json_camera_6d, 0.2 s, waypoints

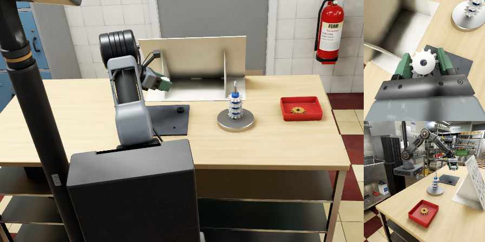R -68 -146 1545, 78 20 60, 45 49 -75, 55. Base. Camera 1747, -8 -81 -57
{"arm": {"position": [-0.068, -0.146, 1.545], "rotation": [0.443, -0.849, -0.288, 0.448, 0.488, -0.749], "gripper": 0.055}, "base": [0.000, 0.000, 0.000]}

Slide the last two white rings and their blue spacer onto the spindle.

{"arm": {"position": [-0.025, -0.166, 1.513], "rotation": [0.443, -0.848, -0.290, 0.446, 0.489, -0.750], "gripper": 0.046}, "base": [0.000, 0.000, 0.000]}
